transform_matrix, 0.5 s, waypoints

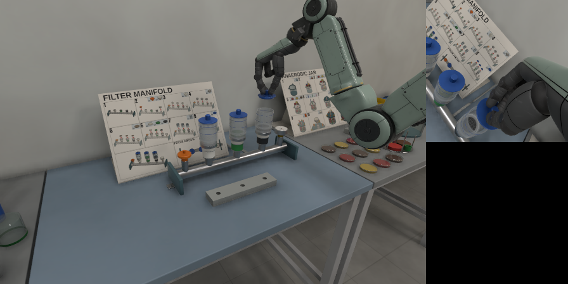R 623 -138 276, 0 1 -100, 100 -7 0, 6, tips 19 42 149, 31 65 150, 8 67 150, -13 52 67. Camera 293 628 473, 53 -73 -43, -81 -58 0
matrix: 0.073 0.997 0.003 0.623 0.997 -0.073 0.005 -0.138 0.005 0.003 -1.000 0.276; gripper: 0.006; thumb: 0.019 0.042 0.149; index: 0.031 0.065 0.150; middle: 0.008 0.067 0.150; ring: -0.013 0.052 0.067

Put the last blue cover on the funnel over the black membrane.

matrix: 0.067 0.998 0.003 0.624 0.998 -0.067 -0.001 -0.140 -0.001 0.003 -1.000 0.232; gripper: 0.000; thumb: 0.020 0.051 0.146; index: 0.030 0.061 0.149; middle: 0.007 0.061 0.148; ring: -0.013 0.051 0.067
